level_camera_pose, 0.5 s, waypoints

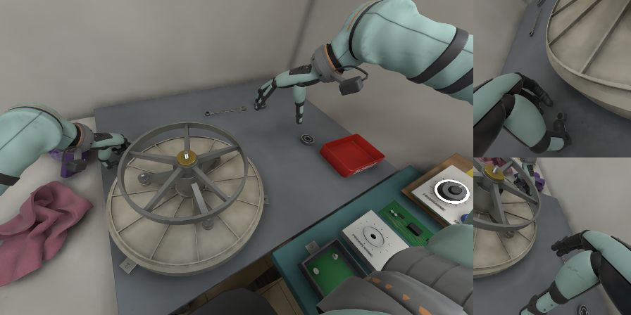R 123 239 353, 0 100 0, -90 0 44, 81, tips 13 -10 103, 20 89 104, 5 90 105. L -273 424 327, 0 100 0, -51 0 -86, 14, tips 15 -21 90, 15 -58 92, 6 -38 57. Base. Head -30 38. Camera 433, 8 75 65, 99 -11 0
R531560338500600500410500544081t500500500i500500500m500500500 L432606332500600500449500414014t500500500i500500500m500500500 B500500500 E500500

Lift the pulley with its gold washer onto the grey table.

L432604332500600500449500414013m500501505 E499500
